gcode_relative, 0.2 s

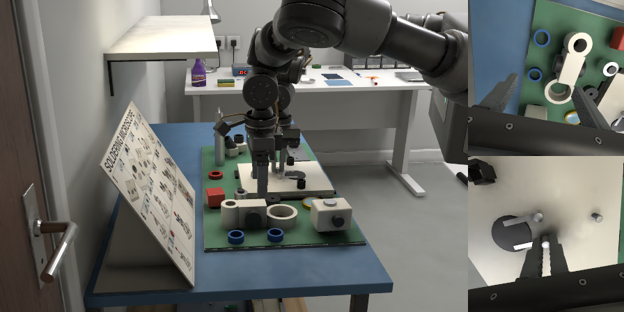R 520 -69 830, 0 0 -100, 94 33 0, 11. L 506 234 921, 0 0 -100, 34 -94 0, 81. Camera 304 1162 1360, 25 -89 -37, -96 -27 -1

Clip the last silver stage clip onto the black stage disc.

T1 G91 G1 X0.0 Y-0.1 Z1.0 A0.0 B0.0 C0.0 S0.3
T2 G91 G1 X0.0 Y-0.1 Z0.0
